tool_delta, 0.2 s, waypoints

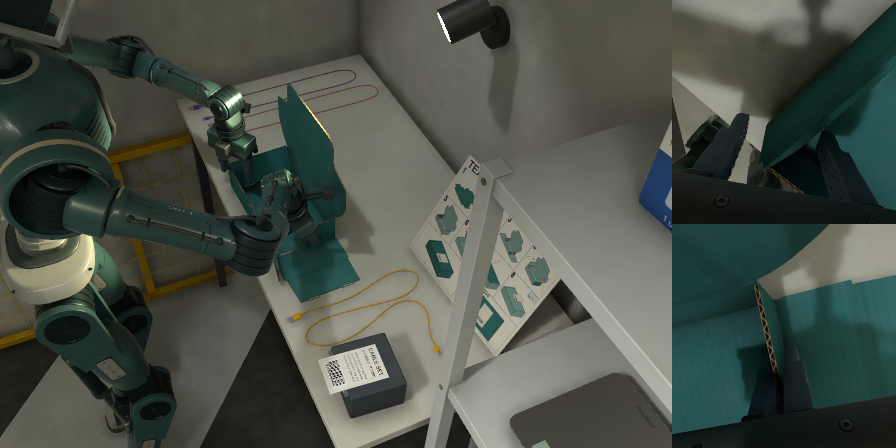R -50 1235 1095, 31 94 15, 43 0 -90, 2. L -238 1207 1287, 1 100 1, 85 -1 -53, 62. Base. Camera 2072, 0 73 68, 100 0 0

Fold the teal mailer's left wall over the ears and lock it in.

R494501512500499500501 L514507501501500534487 B500500499
